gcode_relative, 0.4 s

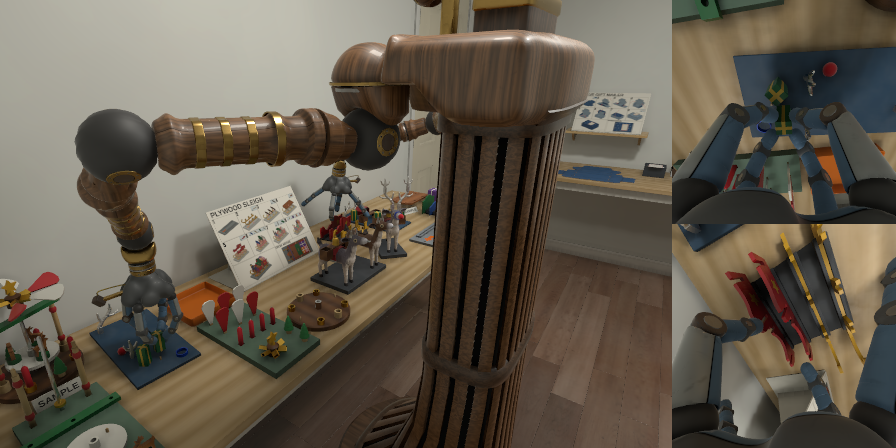R 693 -413 115, 13 1 -99, -43 90 -5, 86, tips 0 -53 179, 146 0 157, 0 52 179, -146 0 157. L 555 526 78, 0 0 -100, 79 61 0, 29, tips 0 24 178, 25 0 178, 0 -25 178, -25 0 179. Base. Camera -368 931 711, 58 -74 -35, -79 -61 -2

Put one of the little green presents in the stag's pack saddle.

T1 G91 G1 X-0.4 Y-0.2 Z0.2 A0.0 B0.0 C0.0 S86.6
T2 G91 G1 X-0.5 Y0.0 Z86.1 A0.0 B0.0 C0.0 S14.9
